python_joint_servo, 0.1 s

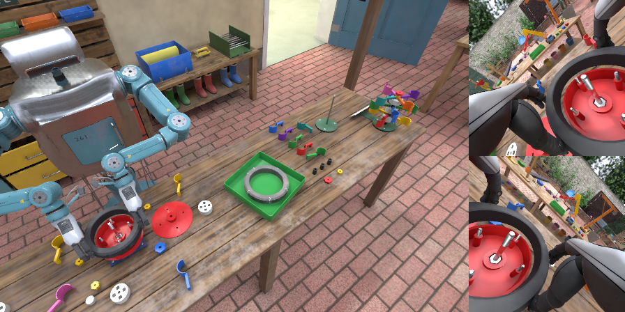R joints 76 46 -79 117 37 -80 73, 527 -176 114, 0 -1 -100, 100 -2 0, 79, tips 11 0 124, 22 96 125, 7 94 125. L joints 78 16 -82 103 32 -94 84, 525 16 116, 0 1 -100, -100 -5 0, 80, tips 15 1 125, 24 -94 125, 6 -94 125. Torso joints 241. Base. Camera 1161 55 946, -59 37 -72, 57 82 -4
right.servo_j([1.334, 0.801, -1.374, 2.039, 0.651, -1.398, 1.268])
right.gripper.move(0.079)
right.move_thumb(0.011, 0.000, 0.124)
right.move_index(0.022, 0.096, 0.125)
right.move_middle(0.007, 0.094, 0.125)
left.servo_j([1.367, 0.283, -1.426, 1.795, 0.562, -1.635, 1.459])
left.gripper.move(0.080)
left.move_thumb(0.015, 0.001, 0.125)
left.move_index(0.024, -0.094, 0.125)
left.move_middle(0.006, -0.094, 0.125)
torso.move(0.241)
base.move(0.000, 0.000, 0.000)

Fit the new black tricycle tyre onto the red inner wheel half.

right.servo_j([1.335, 0.798, -1.374, 2.042, 0.654, -1.395, 1.266])
right.gripper.move(0.078)
right.move_thumb(0.015, 0.001, 0.124)
right.move_index(0.024, 0.094, 0.126)
left.servo_j([1.367, 0.277, -1.425, 1.795, 0.560, -1.635, 1.464])
left.gripper.move(0.065)
left.move_thumb(0.023, -0.003, 0.125)
left.move_index(0.024, -0.092, 0.126)
